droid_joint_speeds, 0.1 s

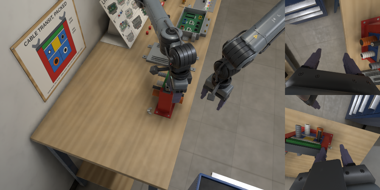R joints 24 -11 -23 68 -7 -94 -71, 525 -9 184, 0 -1 -100, 97 24 0, 47. L joints 67 22 -105 70 -60 -12 -78, 489 151 120, 0 0 -100, -58 -81 0, 70. Torso joints 784. Base. Camera 1047 -57 894, -57 -9 -81, -15 99 0

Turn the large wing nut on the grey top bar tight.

[-0.04, 0.15, 0.32, 0.15, -0.16, -0.06, -0.19, 0.51, 0.01, 0.01, 0.00, 0.00, 0.00, 0.00, -0.01, 0.26, 0.000, 0.000, 0.000, 0.00]
